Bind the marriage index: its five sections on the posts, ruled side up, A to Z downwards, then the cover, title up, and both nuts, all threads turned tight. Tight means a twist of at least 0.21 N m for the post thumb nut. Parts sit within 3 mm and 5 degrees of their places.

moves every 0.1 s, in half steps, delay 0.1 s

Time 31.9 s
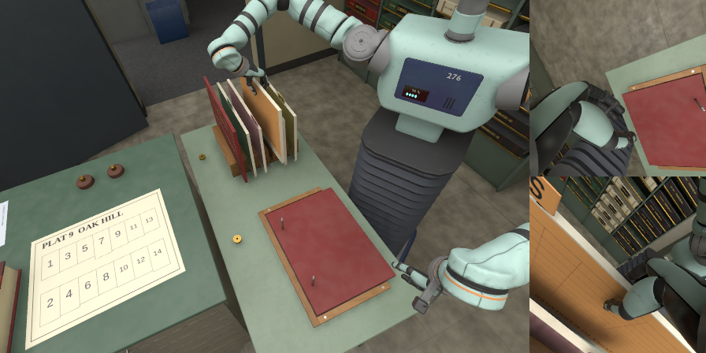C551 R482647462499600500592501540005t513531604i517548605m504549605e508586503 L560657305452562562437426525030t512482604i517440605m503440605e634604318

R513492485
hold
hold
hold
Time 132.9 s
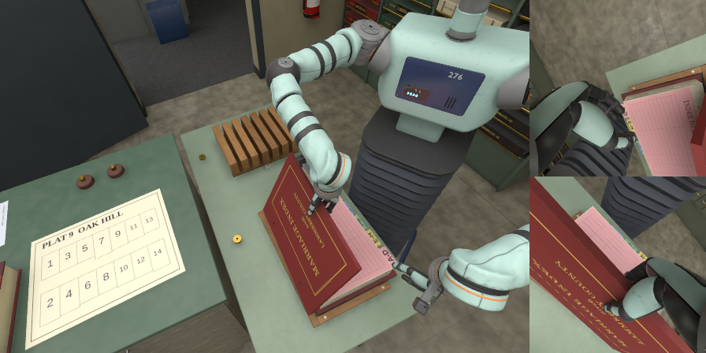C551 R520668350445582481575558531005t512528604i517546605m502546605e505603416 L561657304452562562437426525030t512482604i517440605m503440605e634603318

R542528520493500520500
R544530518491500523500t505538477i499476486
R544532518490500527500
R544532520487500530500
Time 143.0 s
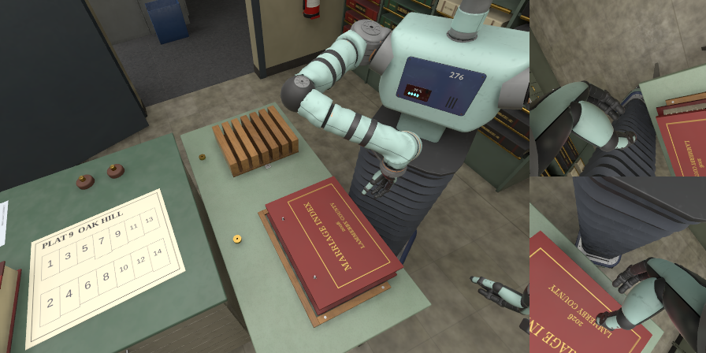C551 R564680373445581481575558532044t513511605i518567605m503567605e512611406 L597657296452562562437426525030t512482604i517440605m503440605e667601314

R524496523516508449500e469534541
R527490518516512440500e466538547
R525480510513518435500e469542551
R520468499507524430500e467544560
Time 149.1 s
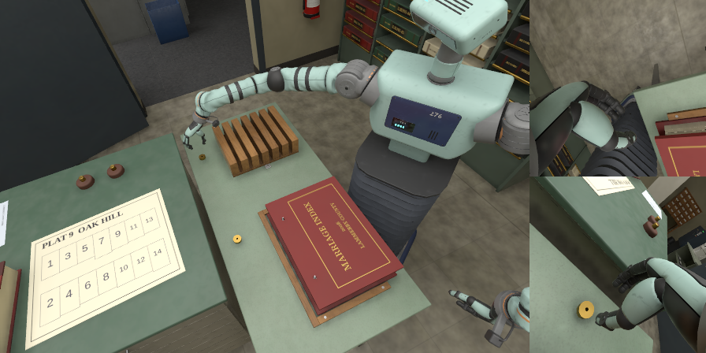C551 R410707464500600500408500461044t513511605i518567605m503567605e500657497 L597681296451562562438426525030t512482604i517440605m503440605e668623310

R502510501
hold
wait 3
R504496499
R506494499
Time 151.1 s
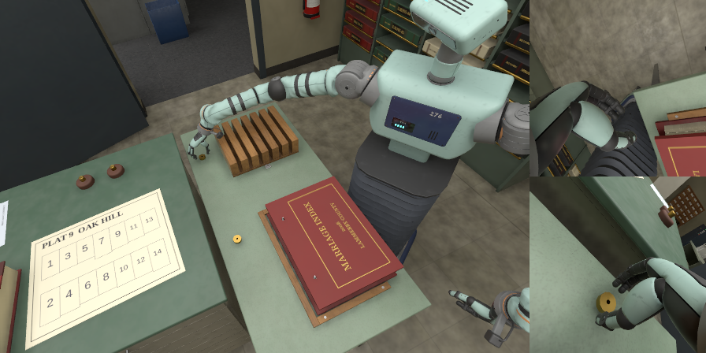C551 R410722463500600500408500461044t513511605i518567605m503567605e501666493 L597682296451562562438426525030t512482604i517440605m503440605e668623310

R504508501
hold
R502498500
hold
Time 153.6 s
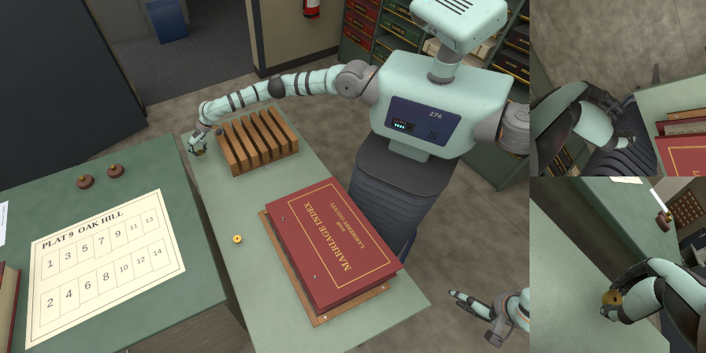C551 R410715463500600500409500458022t513523605i518556605m503557606e501663495 L597681296451562562438426525030t512482604i517440605m503440605e668623310

R525428477500480500500t501516495
R540444461500474500500
R553460448500470500500
R564476435500468500500
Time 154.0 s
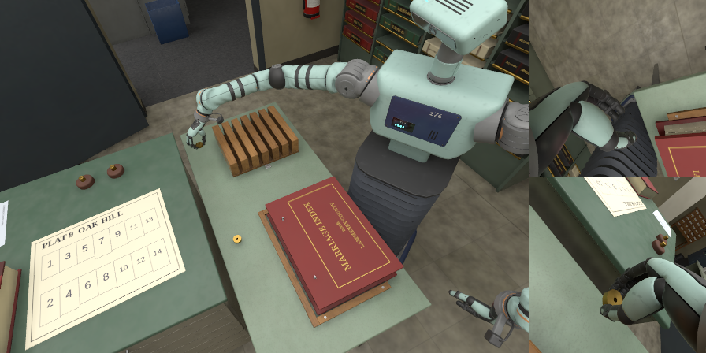C551 R416701458500600501416500445021t514523604i518556605m503556605e502656500 L597681296451562562438426525030t512482604i517440605m503440605e668623310

R570488427500466498500
R574494424500464498500
R576494424498462499500
R576496424498462499500
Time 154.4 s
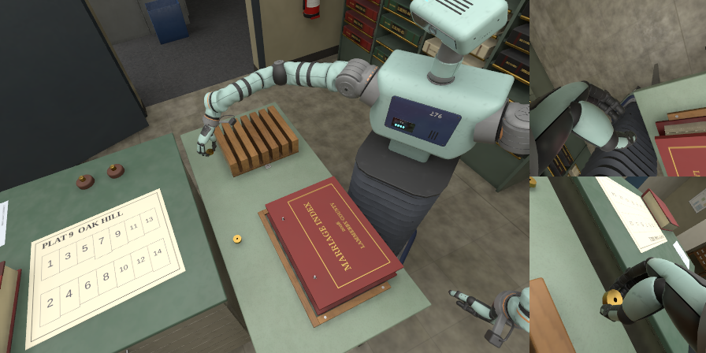C551 R430698442499600501433500426021t514523604i518556605m503556605e504655503 L597682296451562562438426525030t512482604i517440605m503440605e668623310

R577496421500464498500
R577496421500464498500
R575494422498462499500
R574494424498462499500
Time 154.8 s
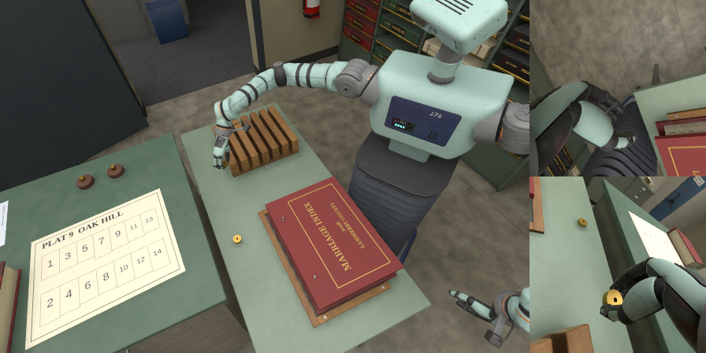C551 R447698425499600501456501410021t514523604i518556605m503556605e503655502 L597681296451562562438426525030t512482604i517440605m503440605e668623310

R572496424498464499500 L502498501
R569496427498468499500
R566496432500468498500e483524457
R560498436500470498500
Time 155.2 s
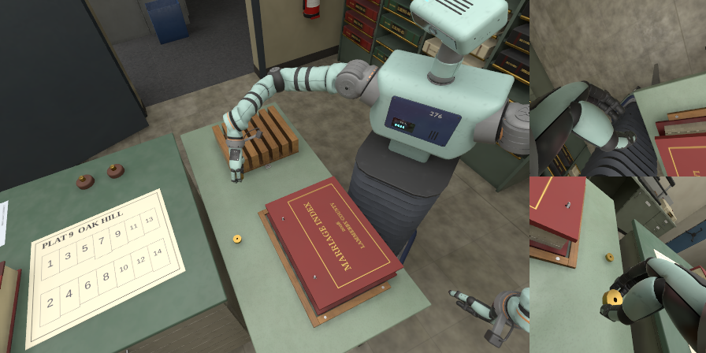C551 R462697408499600501482501402021t514523604i518556605m503556605e499658495 L597682296451562562438426525030t512482604i517440605m503440605e668623310

R559498438498472499500
R557498440498474500500
R555496441498474500500
R553498441500474498500
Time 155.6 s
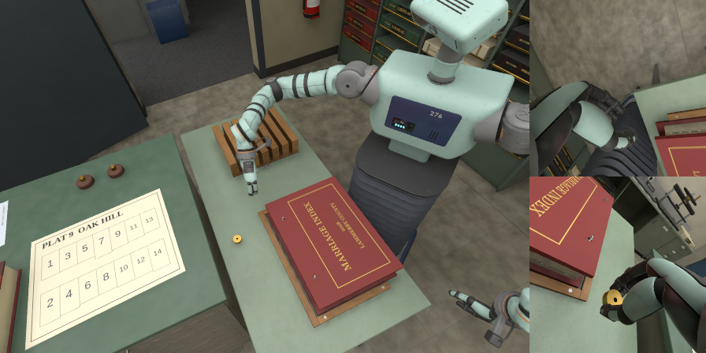C551 R475698394499600501504501400021t514523604i518556605m503556605e496662486 L597682296451562562438426525030t512482604i517440605m503440605e668623311

R553498441500476498500
R553498441498476500500
R554498443498474500500
R550496451500476500500e498522441
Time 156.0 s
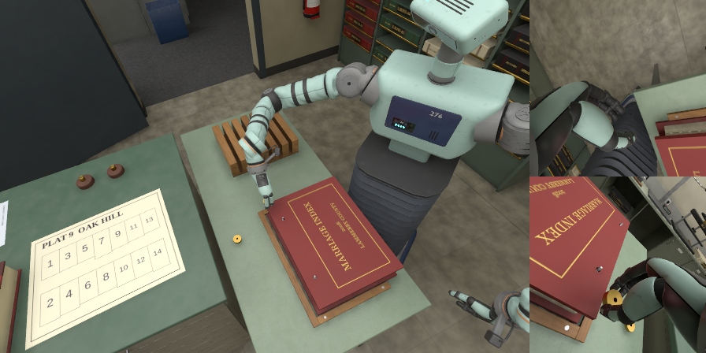C551 R487698381500600501523501403021t514523604i518556605m503556605e494666473 L597682296451562562438426525030t512482604i517440605m503440605e668623311

R541496459500482500500t499516495i500492498m501492497
R530498470498488499500t499514496i500494498
R518498483498492499500t499512497i500495499m501493497
R509496494500496500500
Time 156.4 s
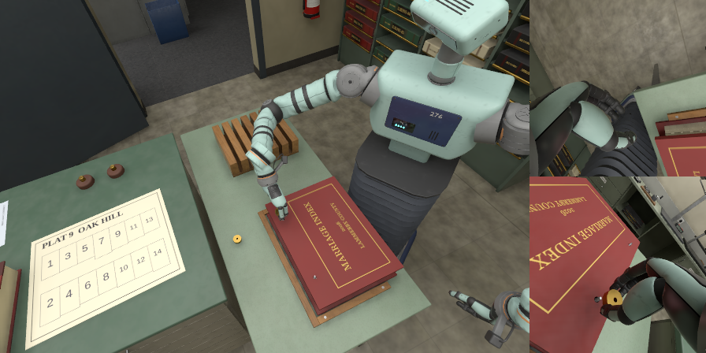C551 R496698371500600500537500407021t513523604i518556605m503557605e493669463 L597682296451561562438426525030t512482604i517440605m503440605e668623311

R502496500500498500500
hold
hold
R502496501
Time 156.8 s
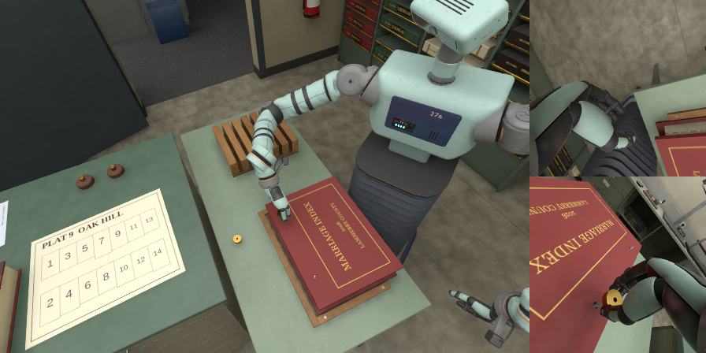C551 R497698370500600500539500408022t513522605i518556605m504557605e493670461 L597682296451561562438426525030t512482604i517440605m503440605e668623311

Rt500514496i499494498
R502498501
R503502503i499493498m500492497
R503508505t501515496
R505510505
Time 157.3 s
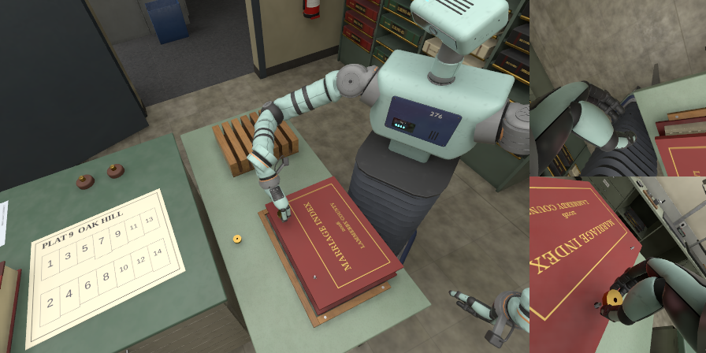C551 R497699370500600500539500408021t513522605i517556605m503556605e493670461 L597682296451561562438426525030t512482604i517440605m503440605e668623311

R505512505
R503512503
R500510502
R500508502
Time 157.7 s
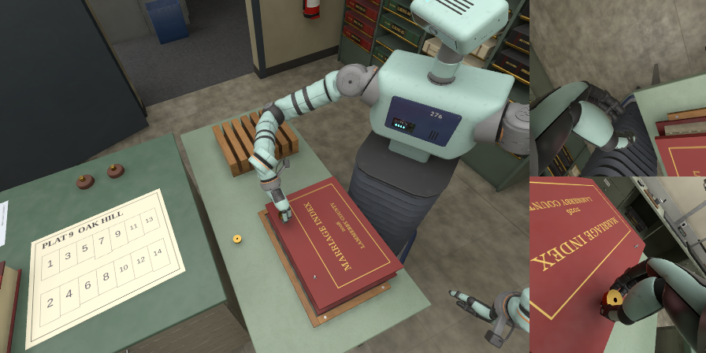C551 R498703371500600500539500408021t513522605i517556605m503556605e494672462 L597682296451561562438426525030t512482604i517440605m503440605e668623311

R502508501
R502506501
hold
R501500504
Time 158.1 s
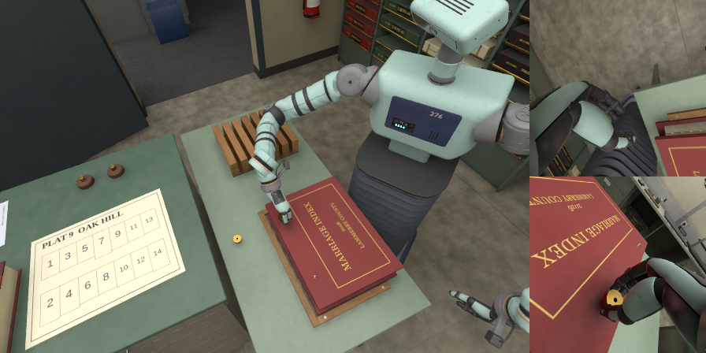C551 R498705371500600500539500408021t513523605i517556605m503556605e495673462 L597682296451561562438426525030t512482604i517440605m503440605e668623311

Rt500516495i500492498
Rm501491497
hold
R502496501500524500500
R502496501500566502500e505506519
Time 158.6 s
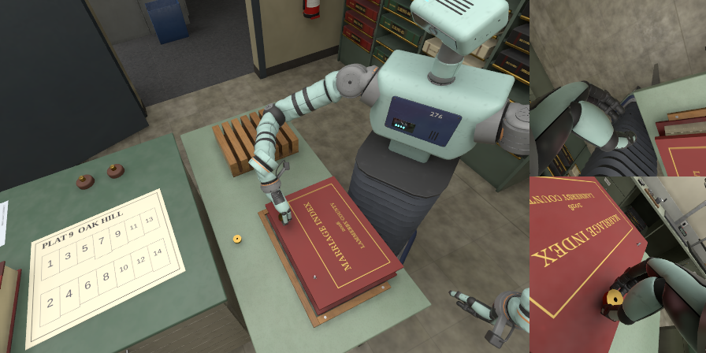C551 R498705371500600500537500407021t513523604i518556605m503557605e495673462 L597682296451561562438426525030t512482604i517440605m503440605e669623311

R503498503500592502500
R502496501500600500500e508516500
R500496502498602500500t503515496m500490496
R500498502498604500500
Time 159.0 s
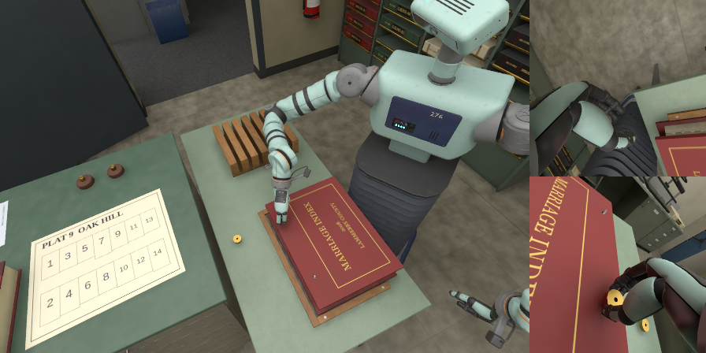C551 R498705370500600501469501405021t512524604i518556605m504558605e496675465 L597682296451561562438426525030t512482604i517440605m503440605e669623311

R500496502500604500500
R500496502500602502500e525538420
R500496502500578502500t500507498i500495499m500495498
R502496501500536502500t499500500i500499500m500500501
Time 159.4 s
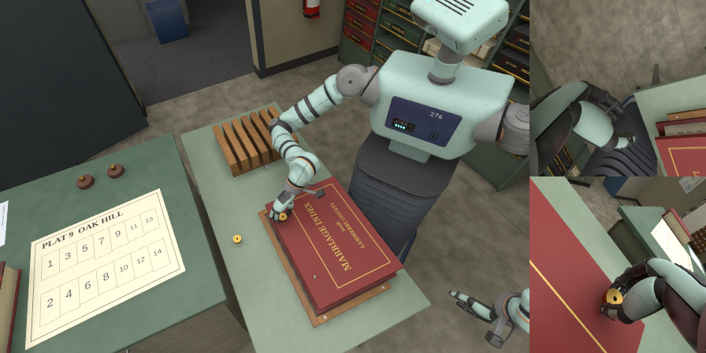C551 R497705370501600500412501453021t515524604i518557605m503557605e500682453 L597682296451561562438426525030t512482604i517440605m503440605e668623311

Rt499499500i500501500m500501500
Rt499499500i500502500m500502500
Rt499498500i500502500m500502500
Rt499497500i500502500m500503500
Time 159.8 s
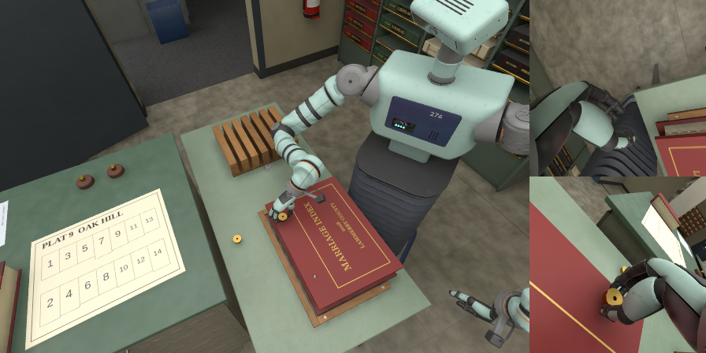C551 R498705370500600500408500461025t514522605i518559605m503560605e502684449 L597682296451561562438426525030t512482604i517440605m503440605e669623311

Rt500496500i500504500m500504500
Rm500502500
Rt500497500i500501500
hold
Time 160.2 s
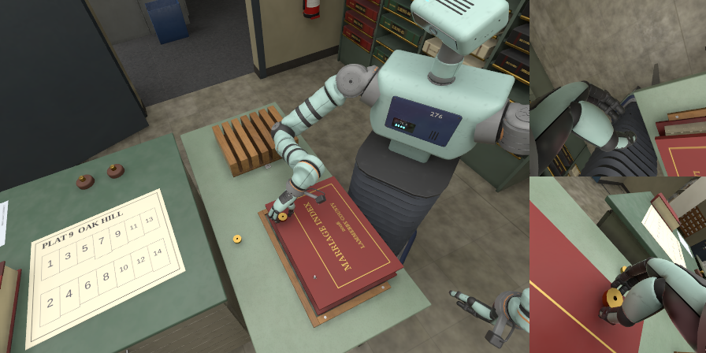C551 R498705370500600500408500460032t513518605i518563605m503563605e502684449 L597682296451561562438426525030t512482604i517440605m503440605e668623311

R499496494500494500500t499498500i499499500
R493496479500480500500m501500500
R489496472500470500500
R485496473500466500500
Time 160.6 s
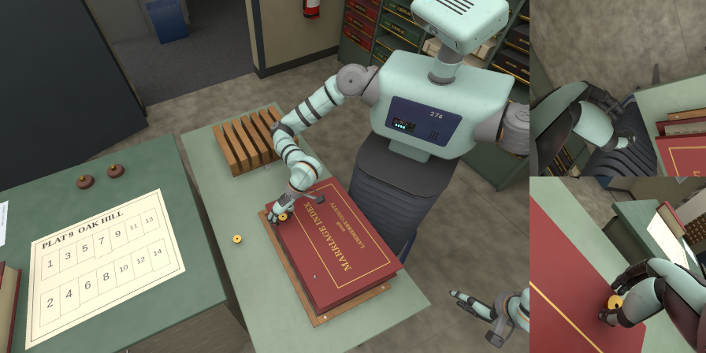C551 R497705367500600501413500451034t513516605i518562605m503563605e501682448 L597682296451561562438426525030t512482604i517440605m503440605e668623311

R479496482498466500500
R477496491498466500500
R476496502498466500500t497504500
R476496512498466500500t494505499
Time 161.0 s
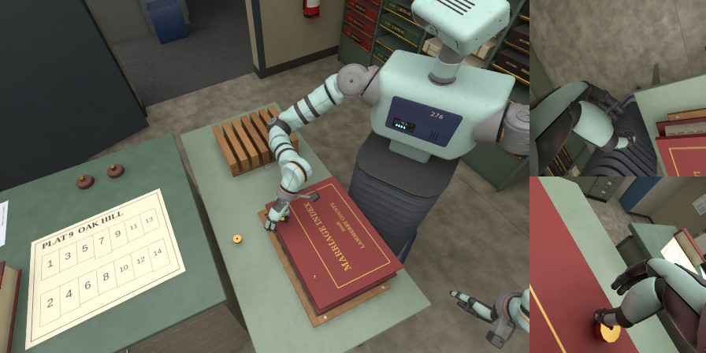C551 R493705362500600501428500430037t519513605i517562605m504563606e498679450 L597682296451561562438426525030t512482604i517440605m503440605e668623310

R481498523500464500500
R491498531500464500500
R506500533500466500500t487492501
R520500530500466500500t490488502
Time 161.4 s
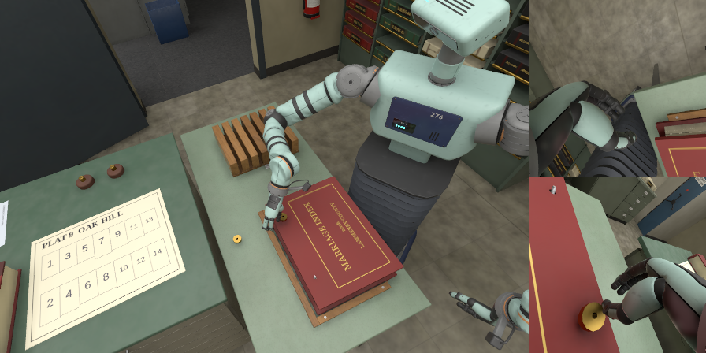C551 R490704366500600501448500414022t514528602i517562605m504563606e496675458 L597682296451561562438426524030t512482604i517440605m503440605e669623310

R531500519500464498500t494485502
R536498505500464498500t499487501
R533498494500466500500t503495501
R530498486500466500500t506501501
